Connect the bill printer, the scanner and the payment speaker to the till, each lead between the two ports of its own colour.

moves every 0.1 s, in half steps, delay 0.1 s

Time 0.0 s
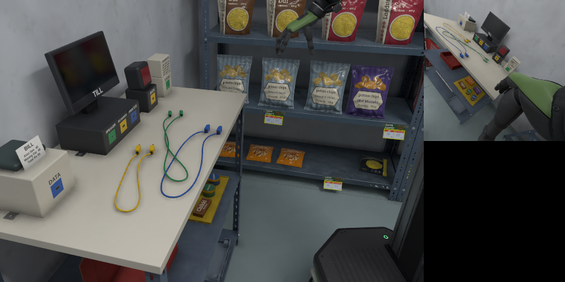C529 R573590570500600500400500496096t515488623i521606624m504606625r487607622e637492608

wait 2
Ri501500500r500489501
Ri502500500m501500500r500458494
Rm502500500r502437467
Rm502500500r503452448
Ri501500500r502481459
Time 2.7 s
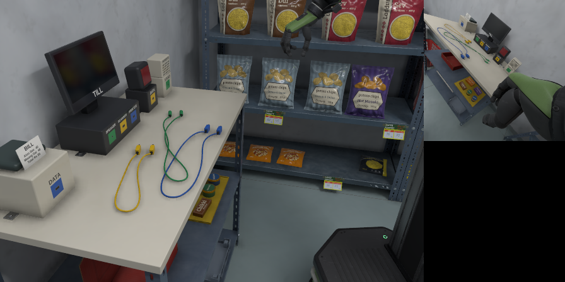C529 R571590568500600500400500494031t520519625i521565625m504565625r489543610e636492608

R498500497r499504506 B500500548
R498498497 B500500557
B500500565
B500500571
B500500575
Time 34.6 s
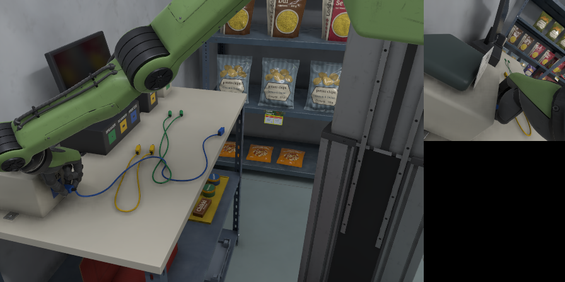C529 R414625418500599513534488593012t510534624i523560625m506561625r490543556e469548406

R476500504495498503500t508530487m499485493
R482500505
hold
hold
hold
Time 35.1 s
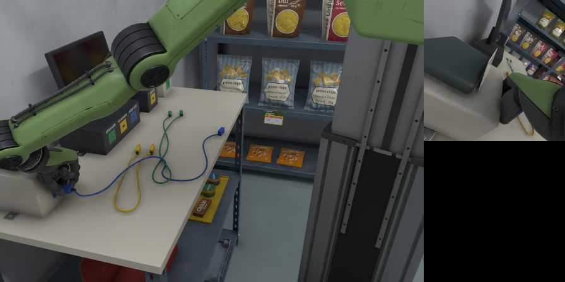C529 R412625418498599511534491594011t509535623i523560625m505562625r490543556e468547405

hold
R501498502503500498500t509527489i498486495m501486494
R509498499505502497500t509524491i499488495m501488494
R513500498506502494500t508521492i499489496m501489495
R515498497t506519494i498490497m500490496
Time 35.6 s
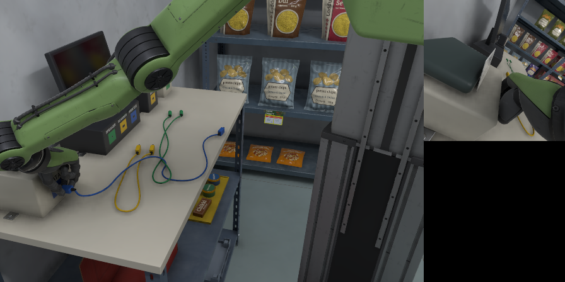C529 R413625418498599513534489593012t510534624i524560625m506562625r490543556e469548406

Rt505518494i498491497m499491496
R506498498t505517495
Rt505516495i498491497m499492497
Ri498492497
Rt504516495m500493498
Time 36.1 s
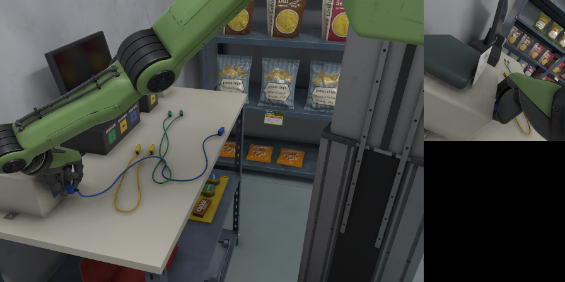C529 R415625418500599514534487593012t511533624i524560626m506562625r490543556e470549407

hold
Rt504517494m500492497
Rt505526489i497487495m500488494
Rt505531487i497484494m499486493
Rm499485493
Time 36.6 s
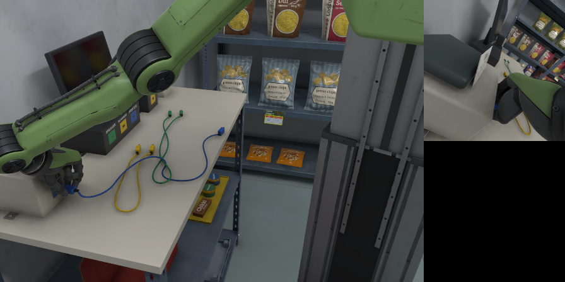C529 R415625418500599514534487593012t511534624i524561625m506562626r490543556e470549407

hold
hold
hold
hold
R501500502t509530487i497487495
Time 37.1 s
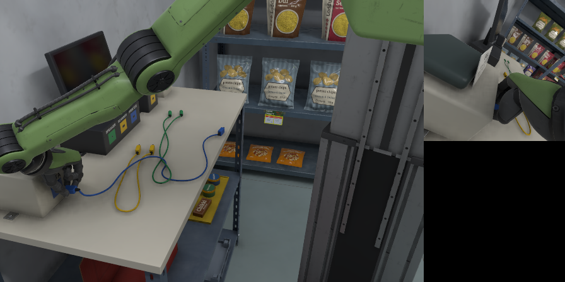C529 R415625418500599514534487593011t508534624i524559625m506562626r490543556e470549407

hold
hold
hold
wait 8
Rt510530487m499484492
hold
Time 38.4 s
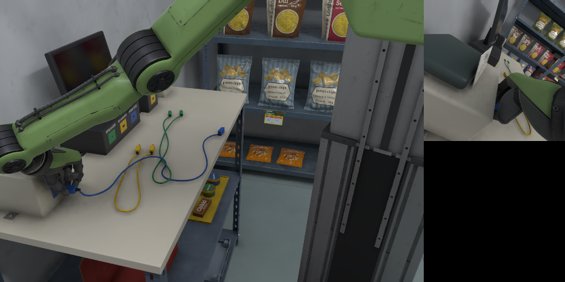C529 R415625418500599514534487593011t509534624i524559625m506562626r490543556e470549407

hold
hold
hold
hold
hold
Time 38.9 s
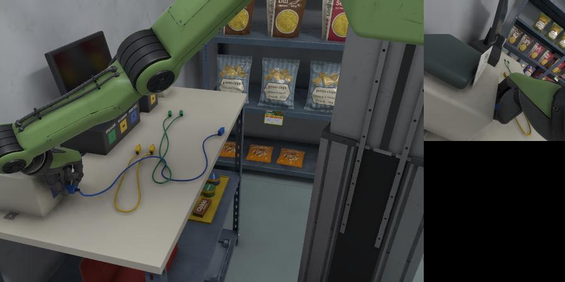C529 R415625418500599514534487593011t510534624i524559625m507562625r490543556e470549407

hold
hold
hold
hold
hold
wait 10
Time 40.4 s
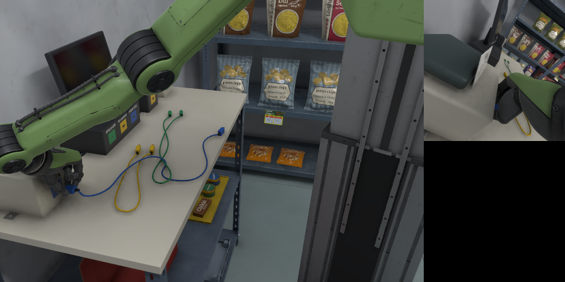C529 R415625418500599514534487593011t510534624i524560625m507562625r490543556e470549407

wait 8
Rt507531486i498487495
hold
hold
hold
hold
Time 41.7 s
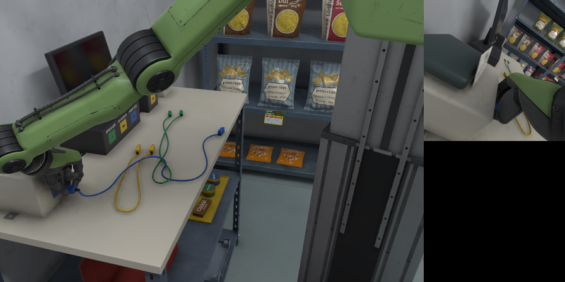C529 R415625418500599514534487593011t510535624i525560625m507562625r490543556e470549407

hold
hold
hold
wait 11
Rt509531486
R508500497503500501500
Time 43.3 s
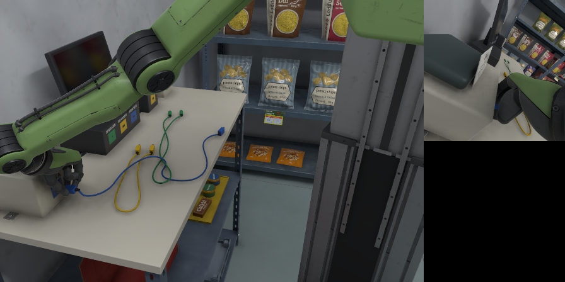C529 R415625418500599514534487593011t510535624i525560625m507562625r490543556e470549407

R528500491506500498500
R543498486509504492500
R549496487509510484500
R546490486507516478500
R542488484508518476500
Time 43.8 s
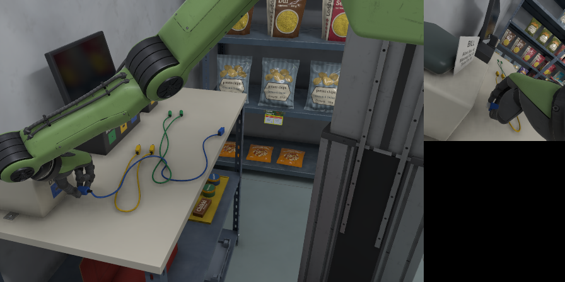C529 R424624416508598520537479590011t511535624i525560625m507562625r490543556e473552407

R538488485506514479500
R532490486505510482500
R523492492504508488500
hold
R502498499
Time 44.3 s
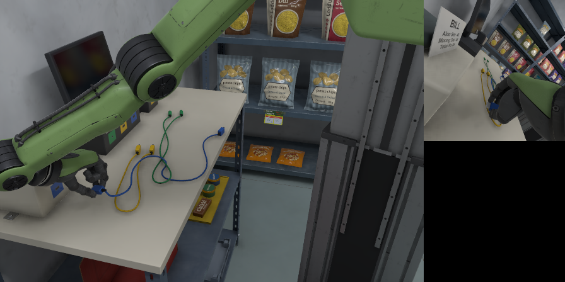C529 R433622413525594523543468585011t511535624i525560625m507562625r490543556e471550400

hold
hold
hold
hold
hold
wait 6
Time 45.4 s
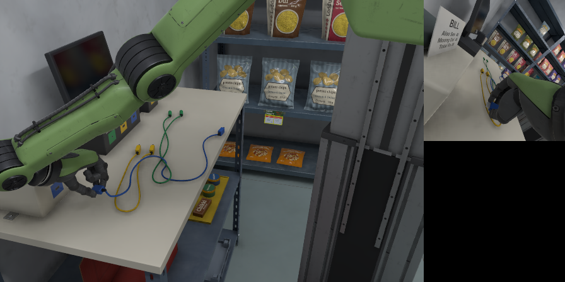C529 R433621413525594523543468585011t511535624i525560625m507562625r490543556e471550400

hold
hold
Rt506530486m499485493
hold
hold
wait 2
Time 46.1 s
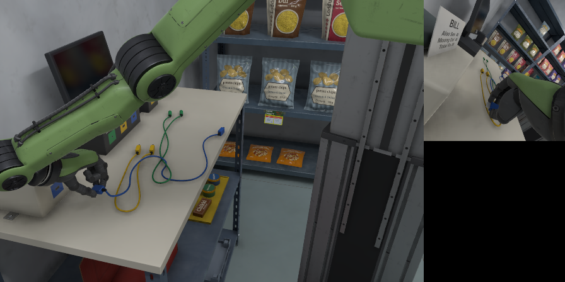C529 R433621413525594523543468585011t511535623i525560625m507562625r490543556e471550400

hold
hold
hold
hold
hold
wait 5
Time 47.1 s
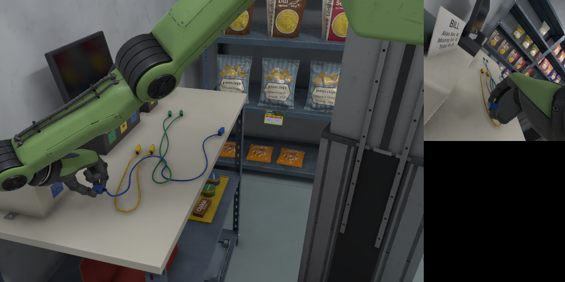C529 R433621413525594523543468585011t511535623i525560625m507563625r490543556e471550400

hold
hold
hold
hold
hold
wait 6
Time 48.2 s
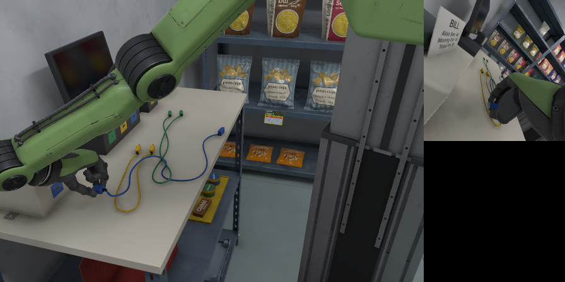C529 R433621413525594523543468585011t511536623i525560625m507563625r490543556e471550400

hold
hold
hold
hold
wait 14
Rt507529487m498483492
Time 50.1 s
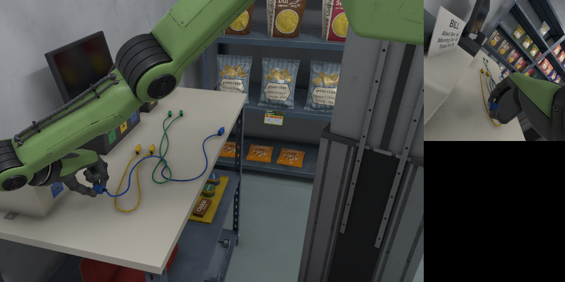C529 R433621413525594523543468585011t511536623i525560625m507563626r490543556e471550400

hold
hold
hold
Rt506529487m501484493
hold
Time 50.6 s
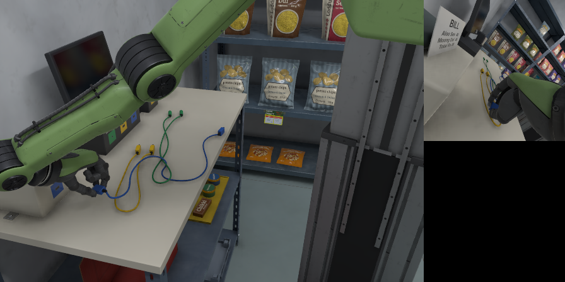C529 R433621413525594523543468585010t511536623i525560625m504563625r490543556e471550400

R500500500
R484506501493492504500
R464512504487480509500
R456508505484470513500
R457498504486464514500t506528487m499483491
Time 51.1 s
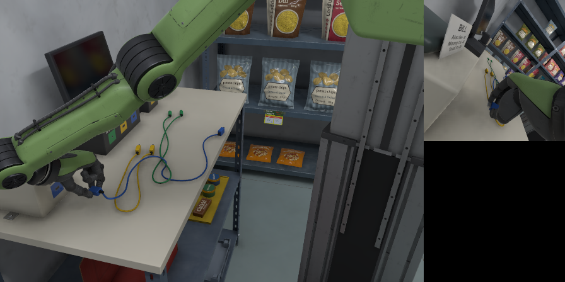C529 R429623413521596520538474589010t511536623i525560625m506563626r490543556e471550402

R472488502491464516500
R491486501495466518500
R508498502495466518500
R520516501492466517500
R524532501490472514500
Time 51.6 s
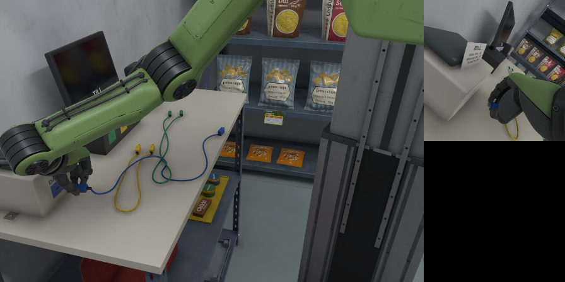C529 R423621413501599515510485598010t510536623i525560625m507563625r490543556e480557418

R522540500489478509500
R513538498492490503500
R504530499496500501500
R499520498497504499500
R499514498
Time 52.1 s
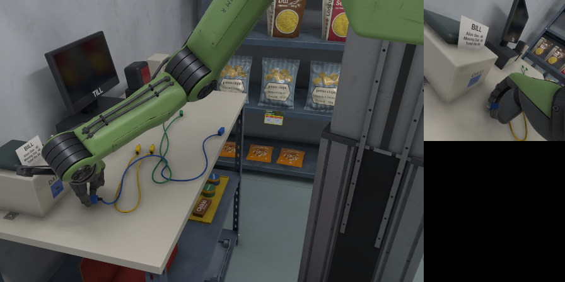C529 R427630414492599508496492600010t510536623i525560625m507563625r490543556e488561426

R500508500500502500500
R501502502500502500500
hold
hold
hold
R502502499t505520492i498491497m499487495
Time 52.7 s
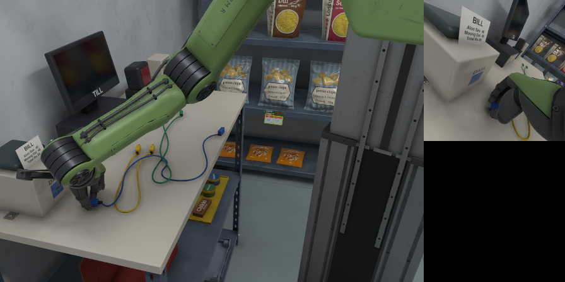C529 R427632414493599507497493600010t510536623i525560625m507563625r490543556e488561425

Rt501506498i499497499m500496499
Rt500499500i500501500m500501500
R500500500t500498500i500502500m500502500
Rt500497500i500503500m500503499
Rt500497500i500503500
Rt500497500m500502500
